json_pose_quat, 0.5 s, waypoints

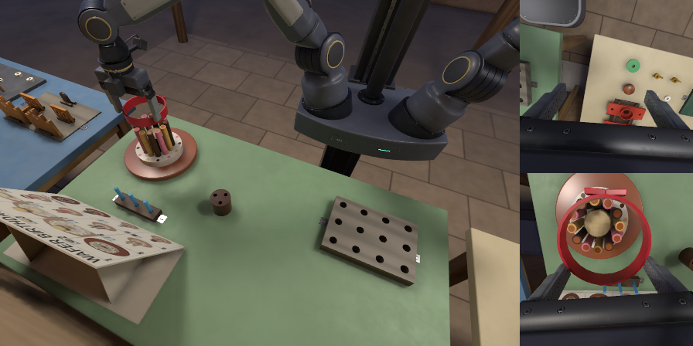R 370 -629 219, 0 0 -100, -1 100 0, 104. L 330 438 265, 0 0 -100, 0 100 0, 110. Base. Camera 813 -168 659, -61 -16 -78, -28 96 3
{"right": {"position": [0.370, -0.629, 0.219], "rotation": [0.001, -0.003, 1.000, -0.001], "gripper": 0.104}, "left": {"position": [0.330, 0.438, 0.265], "rotation": [0.001, 0.000, -1.000, 0.000], "gripper": 0.110}, "base": [0.000, 0.000, 0.000]}

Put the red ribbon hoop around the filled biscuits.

{"right": {"position": [0.357, -0.643, 0.177], "rotation": [0.000, -0.027, 1.000, 0.001], "gripper": 0.101}, "left": {"position": [0.331, 0.438, 0.265], "rotation": [0.000, 0.000, -1.000, 0.000]}}
